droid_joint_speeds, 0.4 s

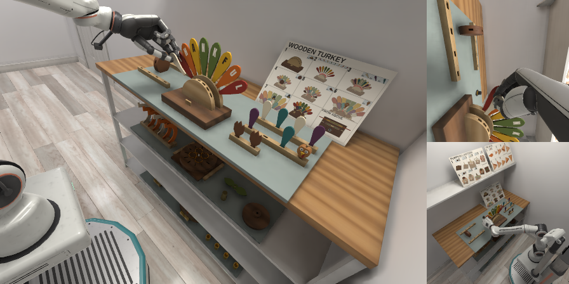R joints -44 5 104 -94 61 25, 640 246 1031, 51 -62 -60, 84 50 20, 0, tips 24 73 170, 29 95 179, 5 95 178, -14 57 94, -31 56 85. Torso joints 335. Base. Camera 253 -458 1297, 54 54 -65, 77 -62 12

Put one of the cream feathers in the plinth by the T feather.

[0.01, -0.01, 0.01, 0.00, -0.01, 0.00, 1.00, 0.000, 0.000, 0.000, 0.000, 0.000, 0.000, 0.000, 0.000, 0.000, 0.000, 0.000, 0.000, 0.000, 0.000, 0.000, 0.000, 0.000, 0.000, 0.000]
